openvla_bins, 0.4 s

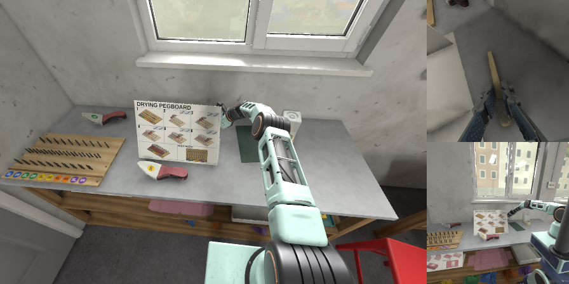R -33 -88 1054, -66 27 70, 36 -71 61, 16. Base. Head 6 49. Camera 761, 0 -66 -75

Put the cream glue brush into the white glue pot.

141 99 98 128 128 128 13 128 128 128 128 128
